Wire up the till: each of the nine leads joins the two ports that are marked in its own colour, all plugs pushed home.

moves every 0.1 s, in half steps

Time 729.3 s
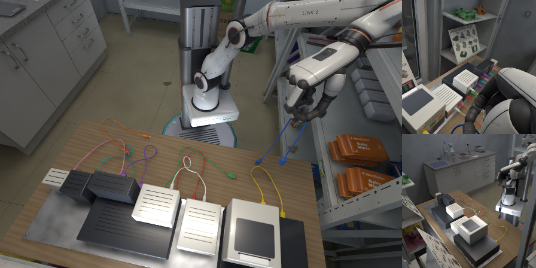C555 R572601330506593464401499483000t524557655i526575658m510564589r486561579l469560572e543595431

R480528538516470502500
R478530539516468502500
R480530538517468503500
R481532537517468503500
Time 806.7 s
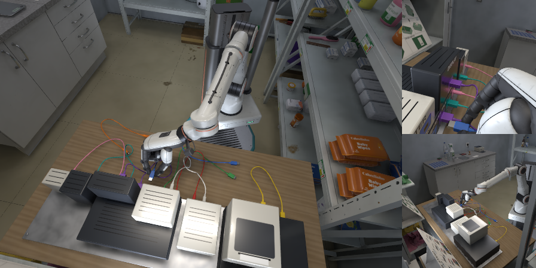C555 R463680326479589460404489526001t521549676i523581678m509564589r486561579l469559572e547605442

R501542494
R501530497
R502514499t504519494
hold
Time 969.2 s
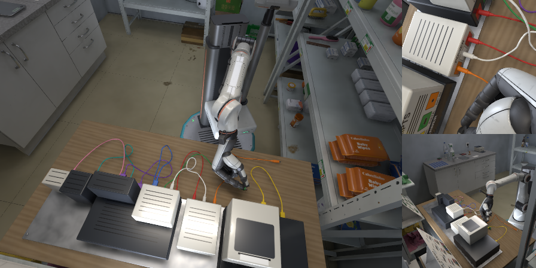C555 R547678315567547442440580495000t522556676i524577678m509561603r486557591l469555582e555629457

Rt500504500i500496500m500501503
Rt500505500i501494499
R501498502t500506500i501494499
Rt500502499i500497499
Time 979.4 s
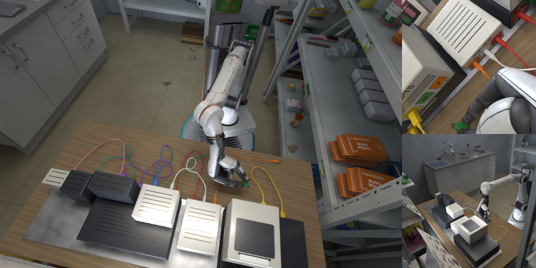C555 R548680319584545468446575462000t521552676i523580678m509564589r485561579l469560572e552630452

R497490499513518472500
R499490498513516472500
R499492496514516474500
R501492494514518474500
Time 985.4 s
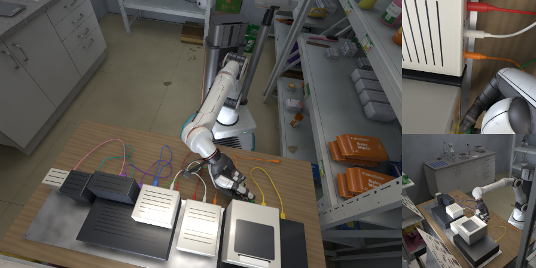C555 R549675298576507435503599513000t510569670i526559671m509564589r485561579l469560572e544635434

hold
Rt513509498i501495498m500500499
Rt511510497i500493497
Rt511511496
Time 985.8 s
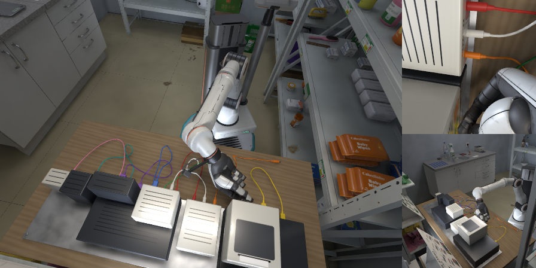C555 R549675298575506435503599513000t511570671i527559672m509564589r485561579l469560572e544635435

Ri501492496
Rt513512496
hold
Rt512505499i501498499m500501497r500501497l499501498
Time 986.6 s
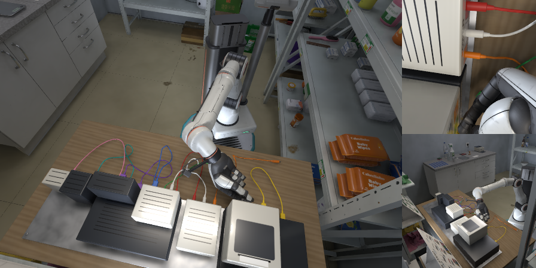C555 R549675298575506435503599513000t511567671i527561674m509565586r486562577l468560570e544635435

Rm500498508r500498506l502497506
Rt507492503m500499507r500498505l502498505
Ri501512505m500499504r500499504l501499503
Rt506492503m500499503l501500502
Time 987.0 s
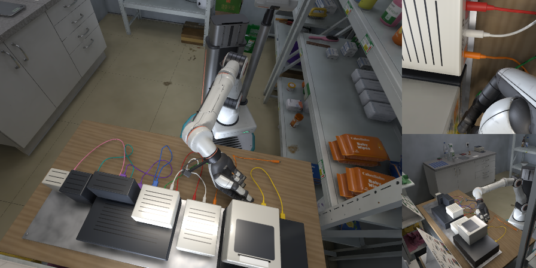C555 R549675298575506435503599513000t512565672i528564676m509563595r486559584l469557576e544635435

Rt506492502
Rt505494502i501508503l501500501
hold
R501498504t504496502i502505502r500500501
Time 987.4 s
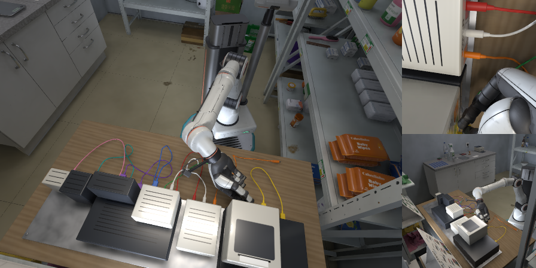C555 R549675298575506435503599513000t514560673i529571678m509562596r486559585l469557577e544635435

R503500527t502494501i501505501m500500503r500499502l501499502
R503498548498500501500t501489501i499511502m500500506r500498504l501498504
R502494549496494512500t501486501i498517502m500500508r500498505l501498504
R500496536494488523500t501489501i497519502m500500506r500498505l501499504
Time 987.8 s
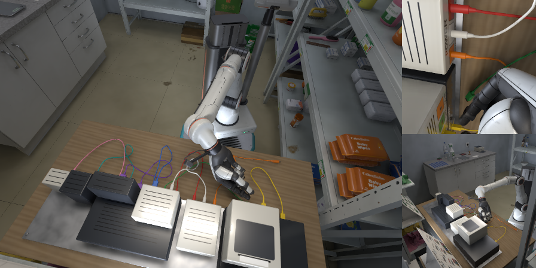C555 R550675307577509436497599511004t516547674i528582681m509562603r486557590l470555582e547633442

R499496524491484530500t502494501r500500503l500500503
R496494519491482533500i498503499r500500503
R493494519492482532500t502500501i497499499l500501501
R493496519492484532500t502501501i498499499r500500501
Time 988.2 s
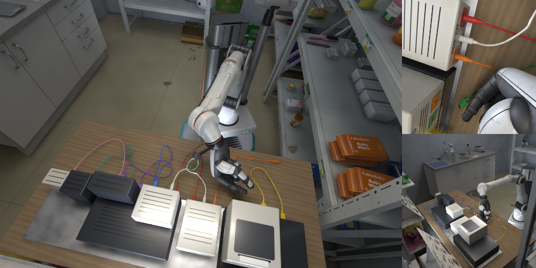C555 R549676311580524446473596502010t518544676i524589679m509562605r486557594l470555584e549631445

R493496519491484533500i498499499
R493496519491484530500
R492496517491484530500t501501500
R492496517490484531500i499500500
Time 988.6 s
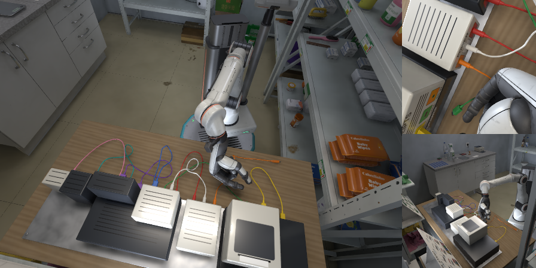C555 R547676315579539453452587491009t520545676i523588679m509562605r486557594l470556584e551630449

R491496516491484533500
R489496517492484532500t502500501
R489496517491486530500t501500501
R489498517490486531500i499500499
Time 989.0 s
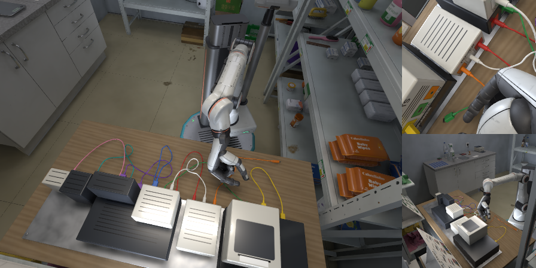C555 R544676319574554459435573478009t521545677i522588679m509562605r486557594l470556584e553629454

R491498516490484531500
R491498516491484530500
R489498517491484530500
R488498515491484533500
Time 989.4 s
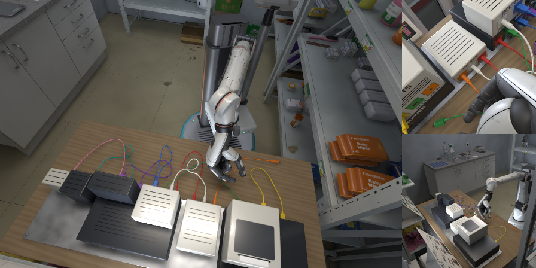C555 R542677323565567464424554465008t521545677i522587678m509562605r486557594l470556584e555629460

R491498516491486533500
R491498516490486531500
R489500517490484531500
R491500516491484530500
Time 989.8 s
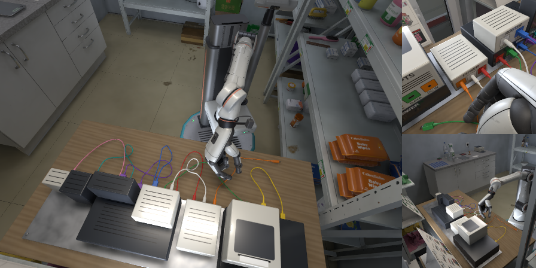C555 R539677326551579466419532452008t521545677i522587678m509562605r486557594l470556584e558628467

R492500517491484530500
R491500518490484531500
R489500517490486531500
R491500516491486530500
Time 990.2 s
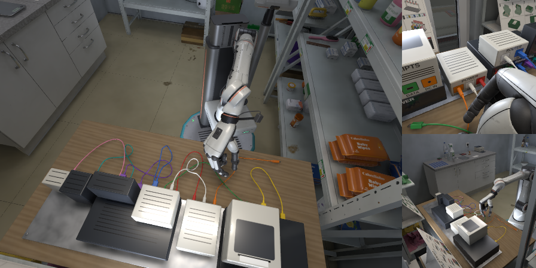C555 R536678329536586465420510441008t521545677i522587678m509562605r486557594l470556584e559629475

R494500513494488523500
R495500511495492518500
hold
hold
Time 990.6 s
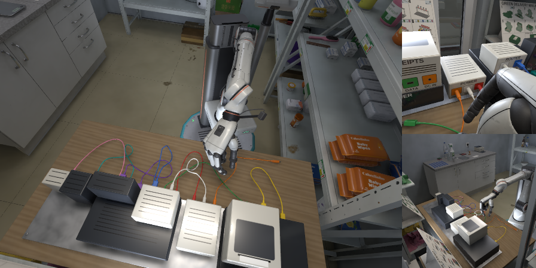C555 R535678331529589465423500436008t521545677i522587678m509562605r486557594l470556584e560629479

R500500500500500500500
hold
R502502499t500503500i500499501
R508508490500498500500t500504499i500499500
R514516478500494500500t501509498i501494498m500500497r500501497l500500498
R523524466499492498500t500501500i500498500m499500500r500501500l500500501
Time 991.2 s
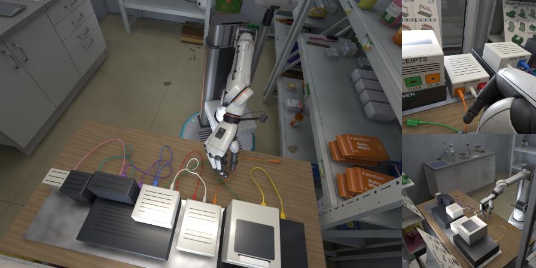C555 R537680328529589465424500435002t521550676i522585677m509562605r486557593l470556584e560629477

R527530458499492498500m500500501r500500501l500500501
R530532456499490498500m500500502
R529530457499490498500t500498500
R523522466497492499500
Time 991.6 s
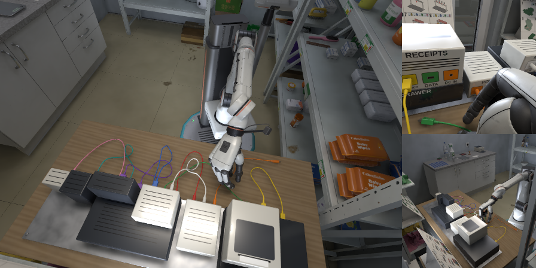C555 R543687319533589468429500429004t521548677i522585678m509562605r486557594l469556585e558628469

R516516477
R509506489497498499500
hold
hold
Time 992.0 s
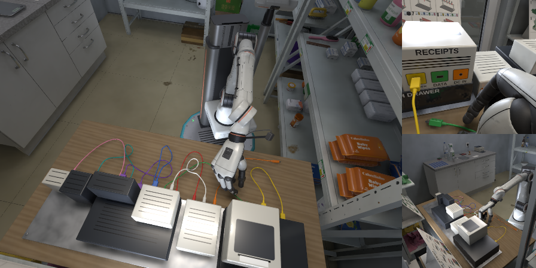C555 R545689316533589468431500428004t521548676i522585678m509562606r486557594l469556585e558628466

hold
R509500484
R521504467
R529512457
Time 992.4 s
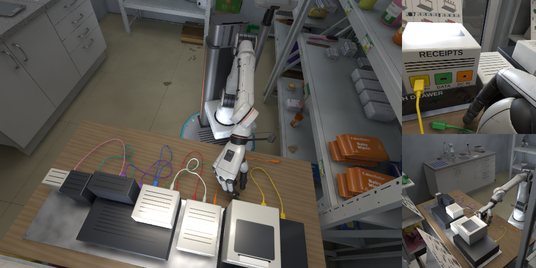C555 R547689312533588467431500428004t521548676i522585678m509562606r486557594l469556585e557628463

R530520456
R520528469500502500500
R507534488
R500524500
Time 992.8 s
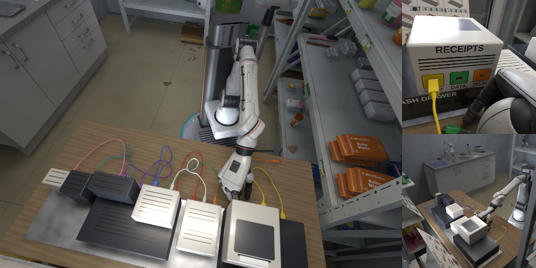C555 R552695306533589468430500428004t521548676i522585678m509562606r486557594l469556585e557629456

R498514501
R498506501500500500500
R498504501
hold
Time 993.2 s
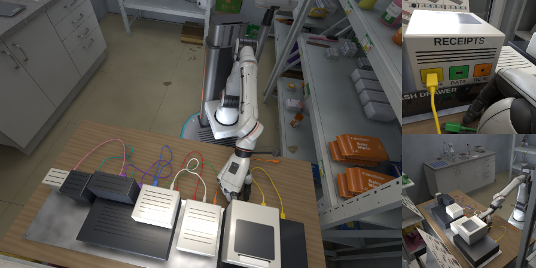C555 R552698305533589468430500428004t521548676i522585678m509562606r486557594l469556585e557629456

hold
R499498503500490500500t500502500i501497500
R499498503500482500500t500505500i501494500
R498498501500486500500
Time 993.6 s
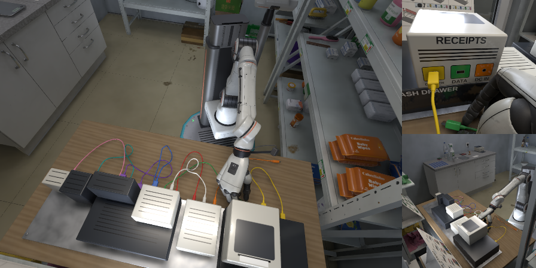C555 R552698306535589470435500424001t522550676i523582679m509562606r486557594l469556585e557629455

Rt500504500i501494500
Rt500504500i501494500
Rt500504500
Rt499500500i500498499
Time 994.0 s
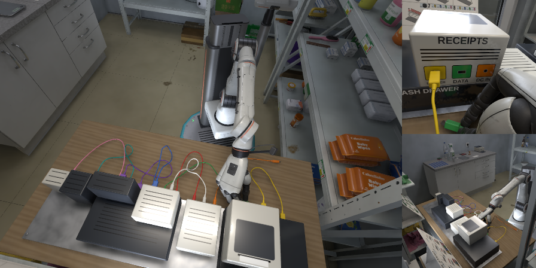C555 R552698306536589471437500422000t522554677i524576679m509562606r486557594l469556585e556629455

Rt500506498i500492497m500500499r500500499l501500499
Rt501508497i501491497m500500496r500500496l501500497
Rm500499495l501500496
Rm500500495r500500496l500500496
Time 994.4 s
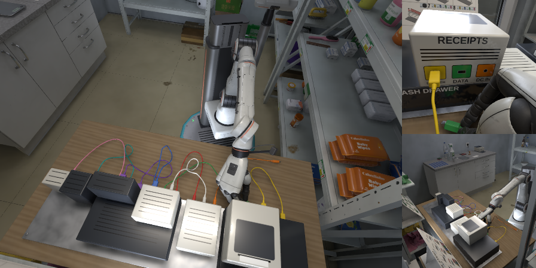C555 R552698306536589471437500422000t521554676i523575678m509562603r486557592l470556583e556629455

Rm500500496r500501496l500501497
Rt500507498m500501497
R499496503m500500497r500501497l500501498
R496490512i501493498m500500496r499501497l500501497
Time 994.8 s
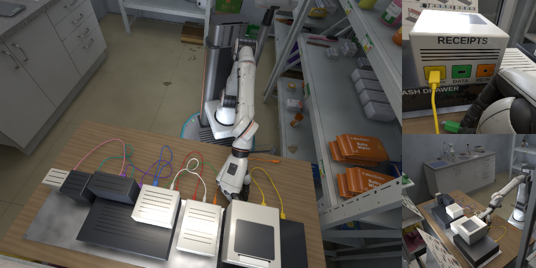C555 R552698306536589471437500422000t521554676i523574678m509562597r486558587l470557579e556629455

R491482523m500500496r499501497
R486482529509498496500r500501497l500501498
R481486529521498491500r500501498
R479492526529498486500m500501499l501500499
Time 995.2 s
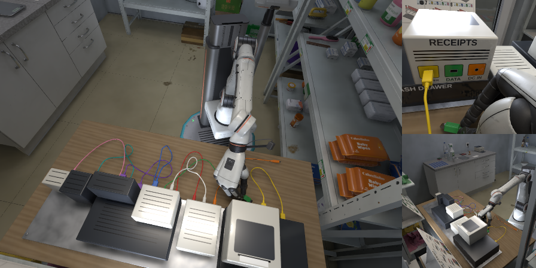C555 R549695312538589477437507422000t521554676i523574678m509562594r486559583l469558576e556629457

R481494525532496483500
R481496525535496484500
R481498525533496485500m500500501l500500501
R481500522529496486500m500499502r500500501
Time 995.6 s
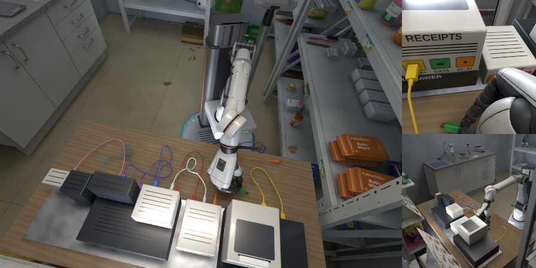C555 R545694318549587499441532426000t521554676i523574678m509563593r486559583l469558575e553630448

R485504517524496489500r500500502l501499502
R492510510516498494500m500499502
R496514505
R499510503m500500501
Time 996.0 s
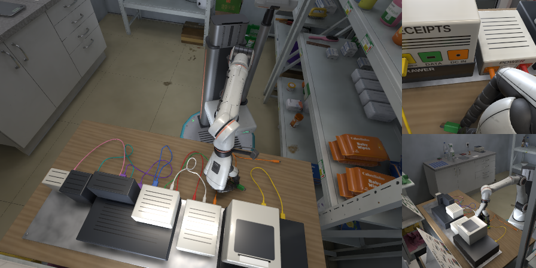C555 R543696321553584509444543430000t521554676i523574678m509562596r486559585l470557577e551632443

R499504503m500501499r500500499l500500499
Rm500501498r500501498
Rl500501498
R500498500502500499500m500500498
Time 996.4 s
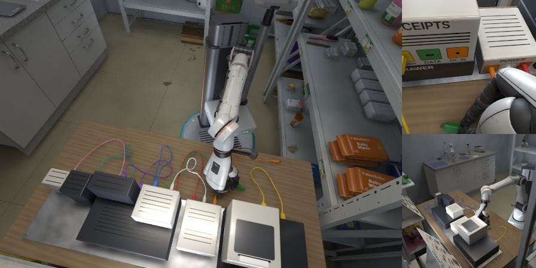C555 R543697321553584509444544430000t521554676i523574678m509563594r486560583l469558576e551632442

R501498497510498493500
R499500496518498488500
R498500494524498486500r499500499
R499500496524496486500
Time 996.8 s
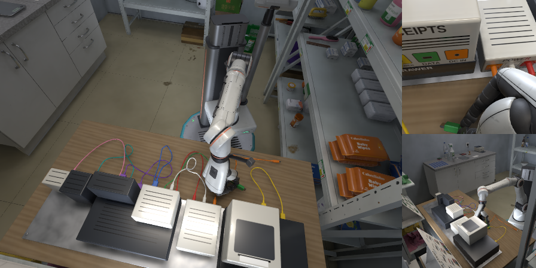C555 R543696321558580517447553434000t521554676i523574678m509563593r486560583l469558575e548635433

R501500497515498490500
Rm500500501r500500501l501500501
hold
hold
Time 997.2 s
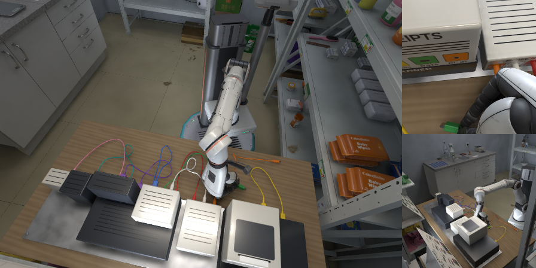C555 R544696321562574525451562439000t521554676i523574678m509563594r486560584l469558576e546638428

Rt501506499i501494498
Rt500503499i500498499m500500503r500499502l501499502
Rt500496500i499507500m500501505r500497505l500500504
Rt500492500i498512500m500501506r500499504l501498507
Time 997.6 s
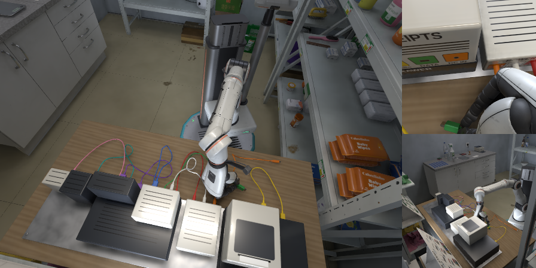C555 R544696321562574525451562439000t521553676i523576678m509563596r486558586l470557578e546638428

Rt500491500i498513500m500502506r500500503
Rt500495500i499508500m500500504r500500503l501498504
Rm499500505r500500503
Rm499499505r500500503
